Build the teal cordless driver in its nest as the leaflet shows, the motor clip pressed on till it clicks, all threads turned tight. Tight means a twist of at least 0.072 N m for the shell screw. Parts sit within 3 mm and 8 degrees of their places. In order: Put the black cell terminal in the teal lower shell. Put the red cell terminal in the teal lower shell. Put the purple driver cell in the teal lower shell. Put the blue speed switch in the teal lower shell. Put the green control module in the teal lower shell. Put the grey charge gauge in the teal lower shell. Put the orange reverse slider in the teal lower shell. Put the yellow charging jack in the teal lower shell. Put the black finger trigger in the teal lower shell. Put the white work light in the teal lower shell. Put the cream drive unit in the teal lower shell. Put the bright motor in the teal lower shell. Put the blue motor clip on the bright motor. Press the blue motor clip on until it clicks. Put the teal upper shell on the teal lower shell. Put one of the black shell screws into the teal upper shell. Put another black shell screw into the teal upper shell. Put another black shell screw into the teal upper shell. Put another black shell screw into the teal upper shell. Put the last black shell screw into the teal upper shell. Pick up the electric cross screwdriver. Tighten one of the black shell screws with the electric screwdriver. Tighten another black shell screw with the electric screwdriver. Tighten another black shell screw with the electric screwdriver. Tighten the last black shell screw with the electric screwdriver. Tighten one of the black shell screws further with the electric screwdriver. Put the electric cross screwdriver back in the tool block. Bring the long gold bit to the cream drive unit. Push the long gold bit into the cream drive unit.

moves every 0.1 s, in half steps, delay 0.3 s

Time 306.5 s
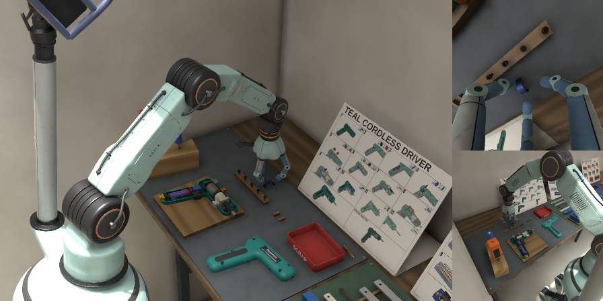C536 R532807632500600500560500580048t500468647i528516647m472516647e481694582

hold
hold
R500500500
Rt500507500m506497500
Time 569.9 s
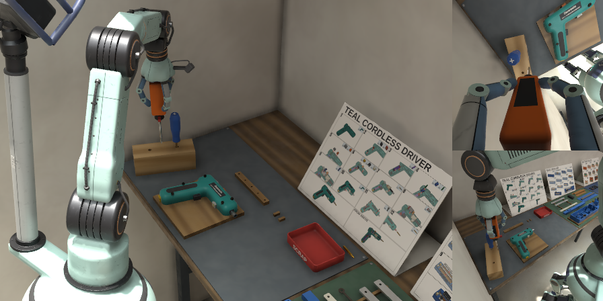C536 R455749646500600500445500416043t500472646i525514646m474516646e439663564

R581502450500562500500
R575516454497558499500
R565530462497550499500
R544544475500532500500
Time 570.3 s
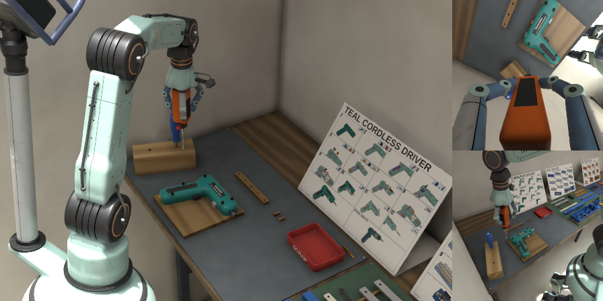C536 R473749635499600500413500451043t500471646i525514646m474516646e442661557

R523548487500516500500
R509540495499506498500
R500524500
R498510501m531477480
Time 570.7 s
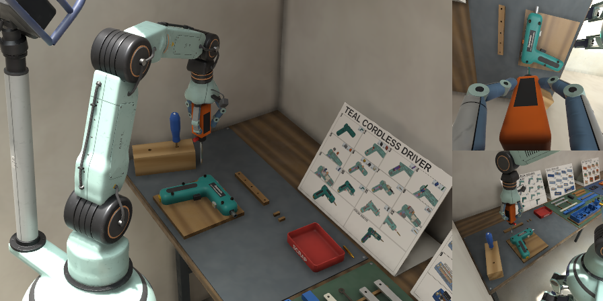C536 R485757628499600500402499481043t500471646i525514646m474516646e445661557

R500502500500500500500
hold
hold
R502502499502500499500
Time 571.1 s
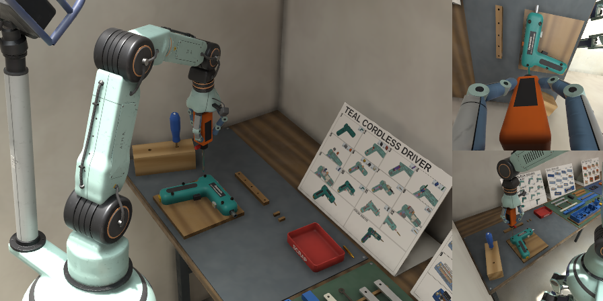C536 R486762627500600500402500482043t500471646i525514646m473516646e446662558

R503506497
R505508496502500499500
R504510499503500501500
R502508499
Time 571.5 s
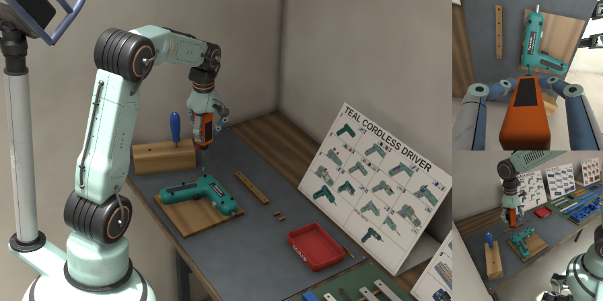C536 R486762627500600501402500483043t500471646i524515646m473515646e446662558

R502504499
hold
hold
hold
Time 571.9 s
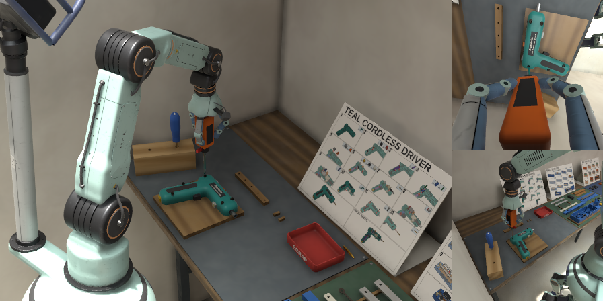C536 R487764627500600502402500483043t500471646i524515646m473515646e446663559

R498500501
R500504500
R500508500
R500508500
R500508500
R499510498
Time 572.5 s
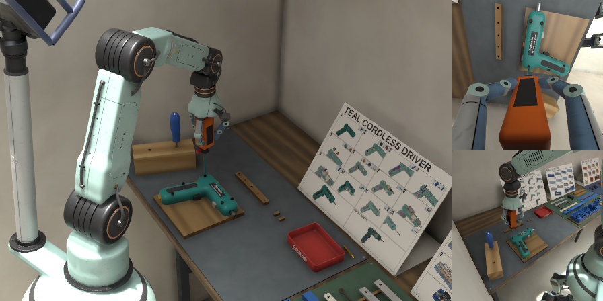C536 R487765627500600502402500482043t500471646i524515646m473515646e447663559

R499508498500502500500i468480480
hold
hold
hold
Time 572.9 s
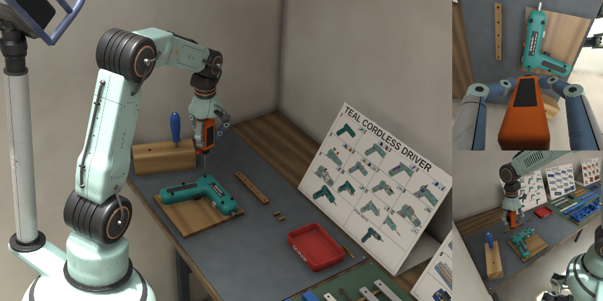C536 R487766627500600502402500482043t500471646i524514646m473515646e447663559

hold
hold
hold
hold
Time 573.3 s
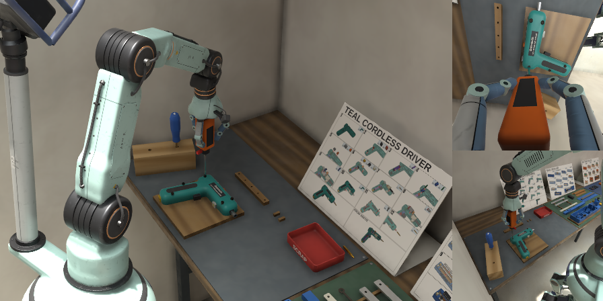C536 R487766627500600503401500483043t500471646i524514646m473515646e447663559

hold
R500508500
R500508500498502501500
hold
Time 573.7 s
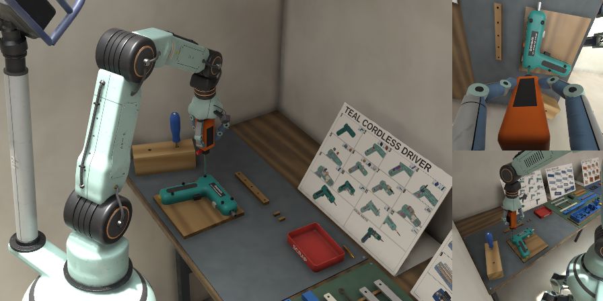C536 R487766627500600502401500483043t500471646i524514646m473515646e447663559

hold
hold
hold
R498508501
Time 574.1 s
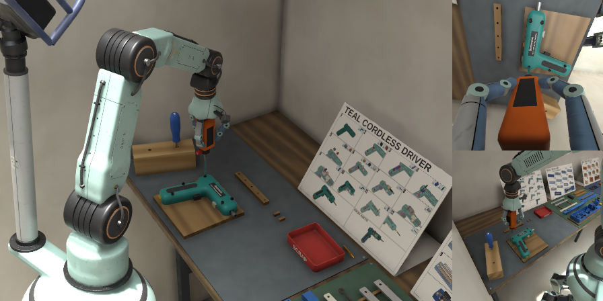C536 R487766627500600502401500484043t500471646i524514646m473515646e447663559

hold
R500508500500502500500
Ri469479480
hold
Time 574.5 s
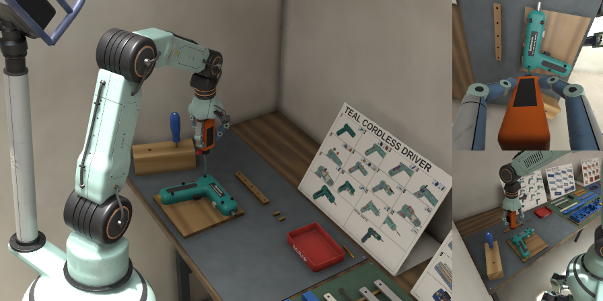C536 R487766627500600502401500484043t500471646i524514646m473515646e447663559

hold
hold
hold
hold
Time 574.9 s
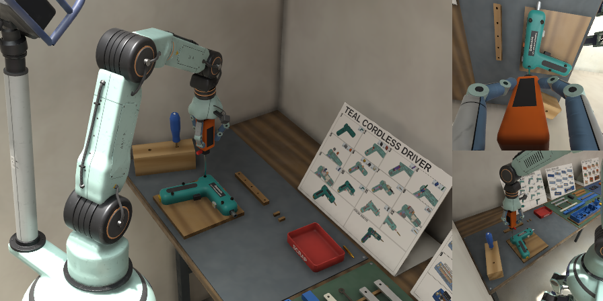C536 R487766627500600502401500485043t500471646i525514646m473515646e447663559

R499508498
hold
hold
R498508501498502501500
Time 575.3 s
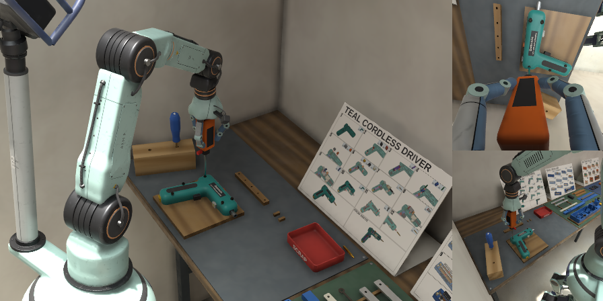C536 R487767627500600502401500485043t500471646i525514646m473515646e447663559

hold
hold
hold
hold
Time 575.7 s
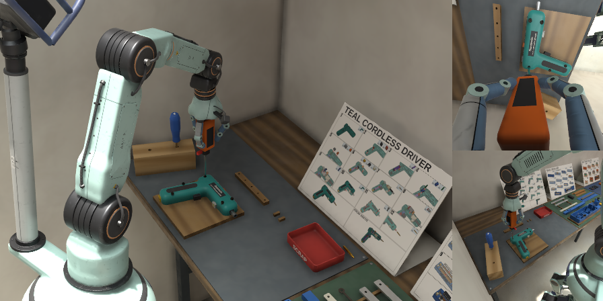C536 R487767627500600502401500485043t500471646i525513646m473515645e447663559

R500508500
R500508500500502500500
hold
Rt500528486m530477480
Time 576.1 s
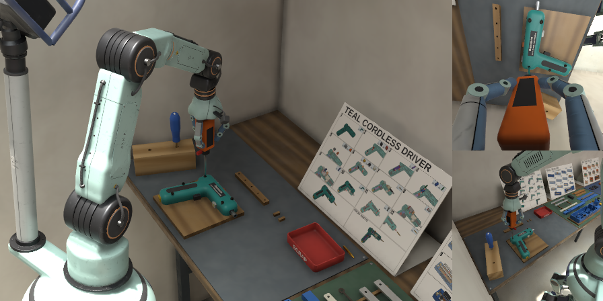C536 R487767627500600502401500486043t500471646i525513646m473515645e447663560

hold
hold
hold
hold
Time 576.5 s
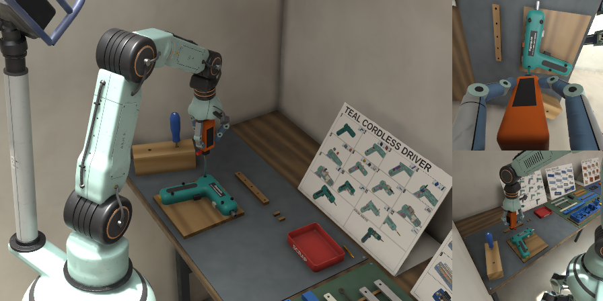C536 R487767627500600502401501486043t500471646i525513646m473515645e447663559

R500508500
hold
hold
R500498500i468482481m529477482
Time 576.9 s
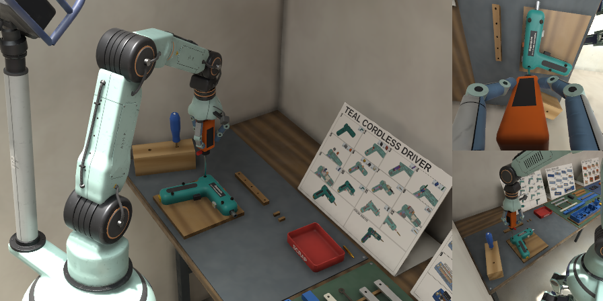C536 R487767627500600502401501486043t500470646i525513646m473514645e447663560

hold
R501500502
Ri465485480m526475482
hold
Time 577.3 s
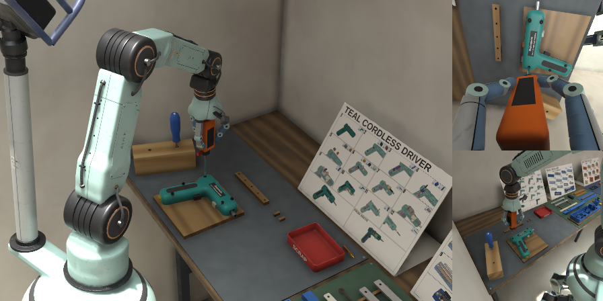C536 R487767627500600502401500486043t500470646i526511646m475515645e447663559

hold
R500500500500490500500
R501500502500480500500
R501498502500476500500
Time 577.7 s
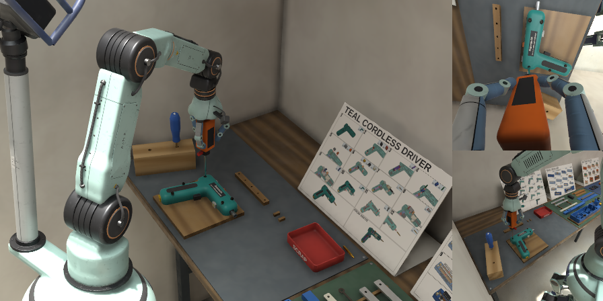C536 R487767627500600502401500486043t500470646i527512646m475516645e447663560

R501500502500476500500
R500500500502476499500t500529486i469481481m530477481
R500498500502478499500
R500498500500484500500
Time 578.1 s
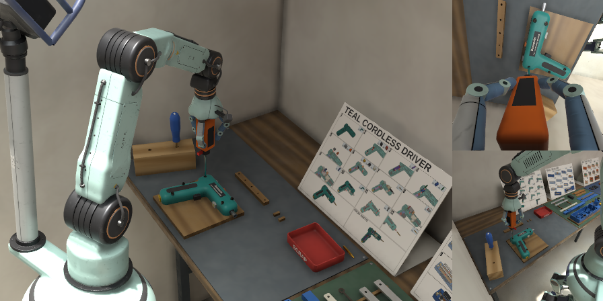C536 R487767627500600502404500474043t500470646i524514646m472514646e447663560

R501496502500490500500i471480481m532478480
R500492500
R500490500500498500500
R500492500
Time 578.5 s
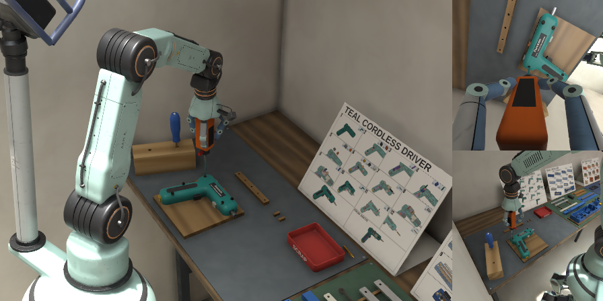C536 R487767627500600502409500459043t500470646i523514646m471513646e447663560

Ri472479482m532479480
hold
hold
R505490492500502500500
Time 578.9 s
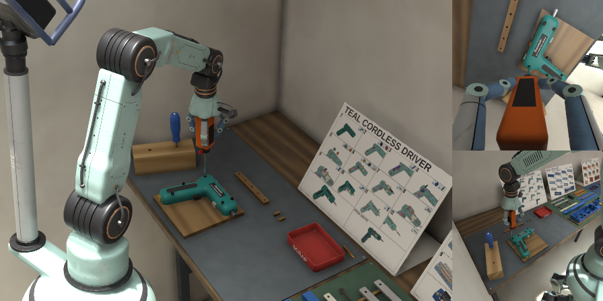C536 R487766628499600502410500457043t500470646i523514646m471513646e447663560

R512484481500506500500
R528484461500512500500
R543486443500518500500
R554488428500522500500
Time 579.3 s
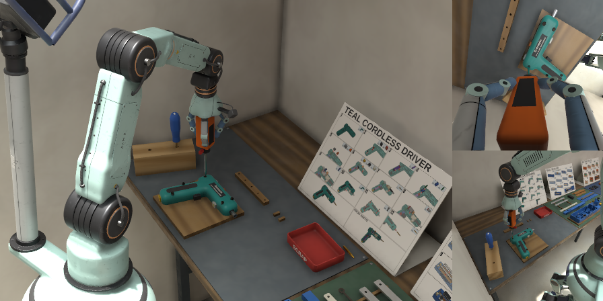C536 R487765627500600502410500457043t500470646i524514646m472513646e447663559

R557492425500522500500
R551494431500520500500
R541496446499518498500
R529498463499512498500
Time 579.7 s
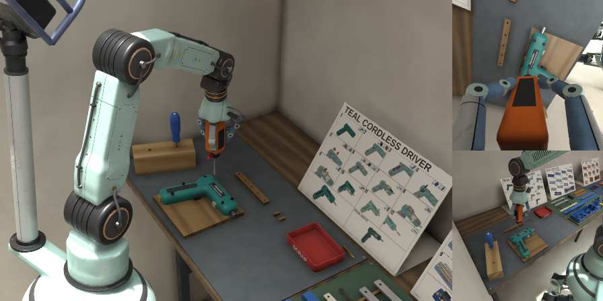C536 R496762615500600502405500469043t500470646i524514646m472513646e446661553

R517500476498508501500i472479482m532480481
hold
hold
R500498500499500498500
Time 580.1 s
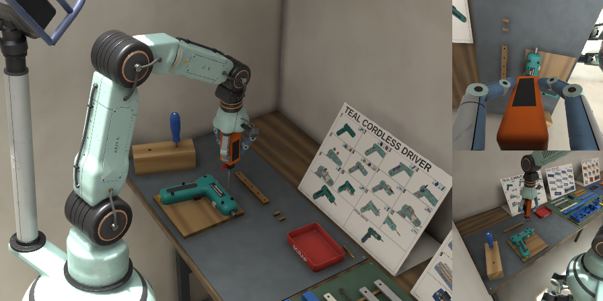C536 R505762603500600503402501481043t500470646i524514646m472513646e446660550

hold
hold
R501502497
R502506495
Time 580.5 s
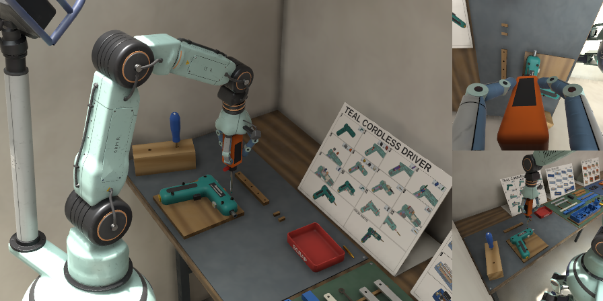C536 R506762602500600502401500483043t500470646i524513646m473514646e446660550

R502510495
R500512496
R500510496
R501506497
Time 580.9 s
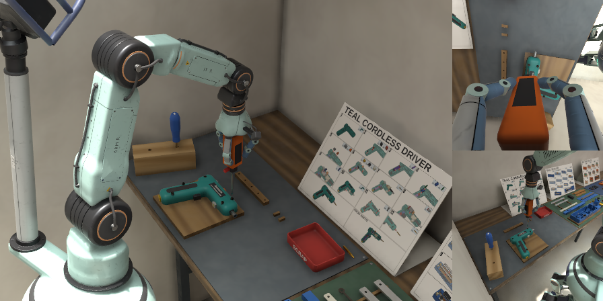C536 R506763601500600502401501483043t500470646i524513646m473514646e446660550

R500502500
hold
hold
Ri472478482
